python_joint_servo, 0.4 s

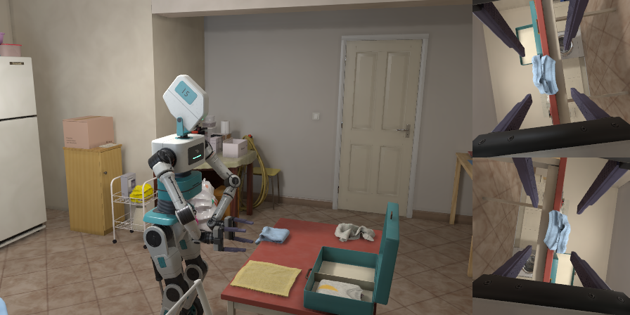R joints 40 18 -123 82 -56 -92 40, 450 -63 -15, 99 17 0, 0 0 100, 100. L joints 42 16 -127 81 -53 -94 42, 451 61 -15, 98 -17 0, 0 0 -100, 101. Torso joints 387. Base. Camera 1135 -2086 895, -33 92 -21, 94 34 0
right.servo_j([0.689, 0.314, -2.147, 1.425, -0.981, -1.611, 0.707])
right.gripper.move(0.100)
left.servo_j([0.734, 0.281, -2.222, 1.418, -0.924, -1.647, 0.736])
left.gripper.move(0.101)
torso.move(0.387)
base.move(0.000, 0.000, 0.000)

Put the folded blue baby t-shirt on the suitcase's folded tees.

right.servo_j([0.702, 0.310, -2.136, 1.428, -0.970, -1.596, 0.695])
right.gripper.move(0.111)
left.servo_j([0.738, 0.298, -2.184, 1.434, -0.933, -1.610, 0.713])
left.gripper.move(0.111)
